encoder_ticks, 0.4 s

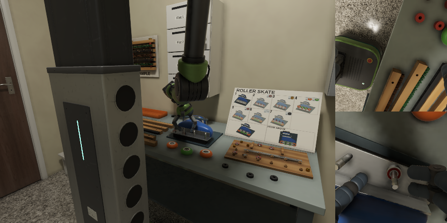R joints -45 8 79 -38 -99 -74, 414 17 62, -1 0 -100, -45 89 0, 49, tips 0 -39 146, 12 27 133, -12 27 133. L joints 75 -16 120 35 -84 121, 220 502 165, 0 0 -100, 97 24 0, 126, tips 0 75 145, 12 -74 147, -12 -74 147. Torso joints 709. Base. Camera -413 -450 426, 79 55 -26, 57 -82 -3
1538,2133,2948,1617,921,1209,49,0,-39,146,12,27,133,-12,27,133,2904,1864,3419,2443,1095,3425,126,0,75,145,12,-74,147,-12,-74,147,709,0,0,2048

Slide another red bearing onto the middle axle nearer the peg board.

1537,2128,3005,1610,879,1176,21,0,-30,140,12,13,128,-12,14,128,2904,1865,3417,2442,1096,3425,126,0,75,145,12,-74,147,-12,-74,147,710,0,0,2048
